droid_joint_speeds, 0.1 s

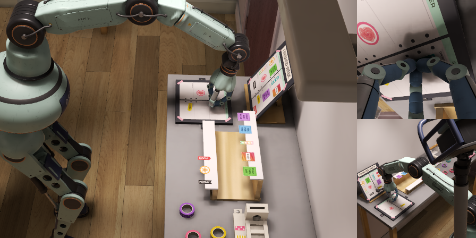R joints 1 62 53 -1 72 56, 591 -16 27, -25 -2 -97, 54 -84 -12, 2, tips 0 -9 145, 8 4 145, -8 3 146. Torso joints 283. Base. Camera 421 -1556 1467, 2 71 -70, 100 0 4

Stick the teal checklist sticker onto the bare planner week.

[0.01, 0.03, -0.04, 0.01, 0.05, -0.18, 0.91, 0.000, 0.000, 0.000, 0.011, 0.001, 0.004, -0.014, 0.002, -0.005, 0.000, 0.000, 0.000, 0.00]
